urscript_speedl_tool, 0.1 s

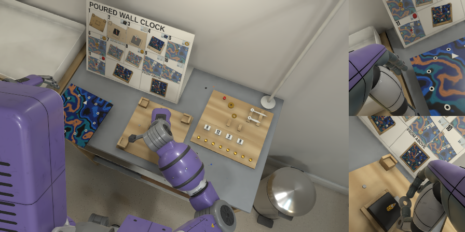R -53 966 360, 0 100 0, 5 0 100, 8, tips 18 31 107, 19 63 108, 6 45 63, -10 43 56. L -478 957 477, 23 97 -13, -43 -2 -90, 89, tips 15 5 125, 21 -99 125, 4 -99 125, -12 -100 122. Base. Camera 1033, 0 92 38, 100 0 0

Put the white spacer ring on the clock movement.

speedl(in_tool([0.012, -0.008, 0.008, 0.00, 0.00, 0.00]), a=5) # right
rq_move(255) # right
set_thumb([0.000, 0.000, 0.000]) # right
set_index([0.000, 0.000, 0.000]) # right
set_middle([0.000, 0.000, 0.000]) # right
set_ring([0.000, 0.000, 0.000]) # right
speedl(in_tool([0.000, 0.000, 0.000, 0.00, 0.00, 0.00]), a=5) # left
rq_move(18) # left
set_thumb([0.000, 0.000, 0.000]) # left
set_index([0.000, 0.000, 0.000]) # left
set_middle([0.000, 0.000, 0.000]) # left
set_ring([0.000, 0.000, 0.000]) # left
set_base([0.000, 0.000, 0.00])
